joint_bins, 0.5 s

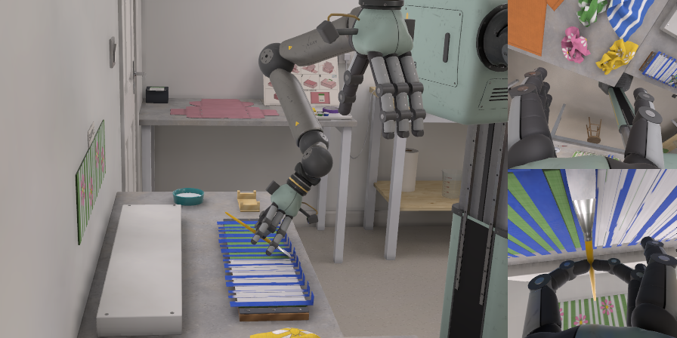R joints 61 55 -132 123 31 -69 9, 409 -251 81, 61 -10 -78, 25 97 7, 2, tips 0 -12 129, 23 78 145, 0 7 130, -23 77 145. L joints -31 144 27 82 -78 46 -156, 547 424 527, 0 0 -100, 0 -100 0, 126, tips 0 76 145, 23 -74 147, 0 -74 147, -23 -74 147. Torso joints 867. Base. Camera 1093 1246 720, -39 -88 -27, -92 40 3

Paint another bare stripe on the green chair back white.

111 141 183 111 52 145 164 0 128 128 128 128 128 128 128 128 128 128 128 128 128 128 128 128 128 128 128 255 128 128 128 128 128 128 128 128 128 128 128 128 128 128 128 128
